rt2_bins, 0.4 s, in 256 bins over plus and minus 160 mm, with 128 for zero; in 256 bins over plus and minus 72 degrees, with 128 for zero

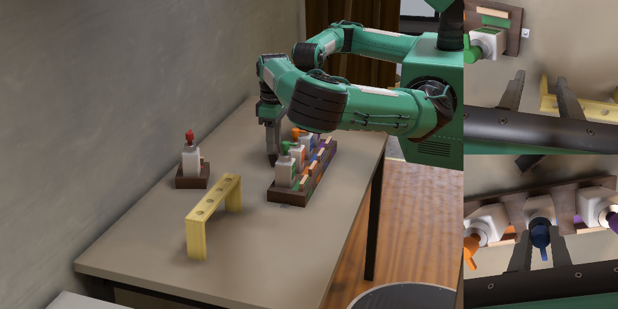R 455 -14 166, 1 0 -100, 7 -100 0, 23. L 435 295 215, 0 0 -100, -7 100 0, 41. Base. Camera -105 1645 867, 40 -81 -43, -90 -43 -3

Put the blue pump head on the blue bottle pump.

0 128 128 123 128 128 128 255 128 128 128 128 128 128 160 128 128 128
